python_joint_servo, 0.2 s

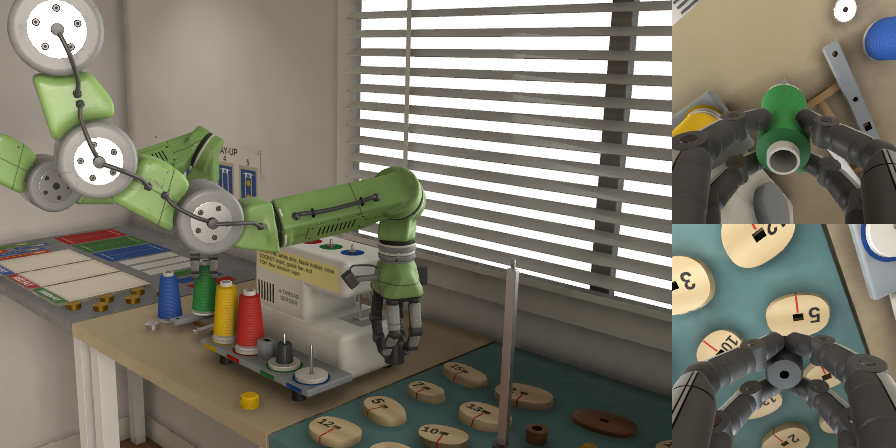R joints 21 14 32 53 138 122 52, 544 -376 127, 0 0 -100, 42 91 0, 0, tips 19 -7 145, 18 9 145, -18 8 145, -18 -8 145. L joints -7 -2 48 58 132 131 15, 523 141 151, 0 0 -100, 57 82 0, 17, tips 18 16 146, 18 -17 146, -18 -18 146, -18 18 146. Torso joints 839. Base. Camera -361 -1198 606, 67 71 -22, 73 -68 1
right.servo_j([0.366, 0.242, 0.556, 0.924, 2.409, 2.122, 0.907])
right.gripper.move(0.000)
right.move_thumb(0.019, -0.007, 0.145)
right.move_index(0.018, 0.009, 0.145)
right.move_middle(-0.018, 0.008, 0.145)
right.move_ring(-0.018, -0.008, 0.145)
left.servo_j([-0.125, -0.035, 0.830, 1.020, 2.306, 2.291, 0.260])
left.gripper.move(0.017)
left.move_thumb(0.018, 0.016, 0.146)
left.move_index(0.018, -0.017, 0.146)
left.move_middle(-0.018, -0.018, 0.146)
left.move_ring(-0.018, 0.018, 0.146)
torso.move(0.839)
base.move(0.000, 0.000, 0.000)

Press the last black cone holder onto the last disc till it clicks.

right.servo_j([0.304, 0.111, 0.654, 1.012, 2.355, 2.211, 0.807])
right.move_thumb(0.019, 0.001, 0.141)
right.move_index(0.018, -0.003, 0.140)
right.move_middle(-0.018, -0.004, 0.140)
right.move_ring(-0.018, 0.004, 0.140)
left.servo_j([-0.125, -0.031, 0.828, 1.017, 2.307, 2.290, 0.260])
left.gripper.move(0.002)
left.move_thumb(0.017, 0.002, 0.140)
left.move_index(0.020, 0.004, 0.137)
left.move_middle(-0.016, 0.005, 0.136)
left.move_ring(-0.016, -0.004, 0.137)
